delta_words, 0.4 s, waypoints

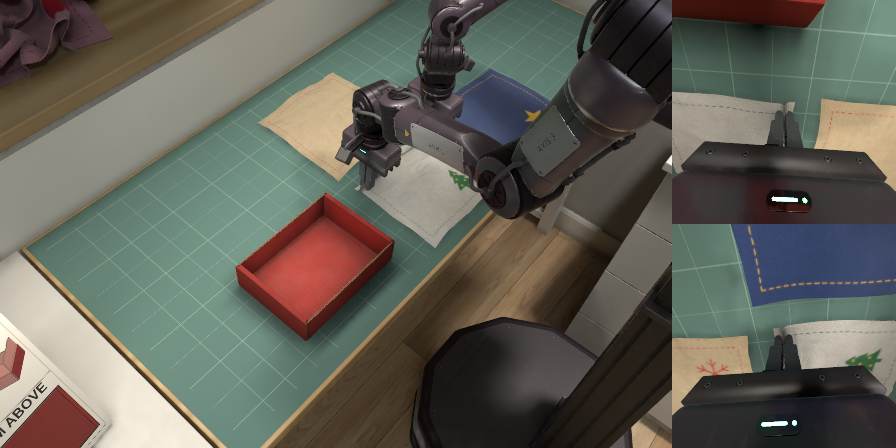R 222 966 994, 0 100 0, 73 0 -68, 2. L 89 966 856, -1 100 0, -73 0 68, 2. Base. Camera 979, 2 79 61, 100 -3 0

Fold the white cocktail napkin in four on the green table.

R right 1 up 4 tipaway 0 close 2 L right 1 up 3 near 2 tipaway 0 close 2 B500500500
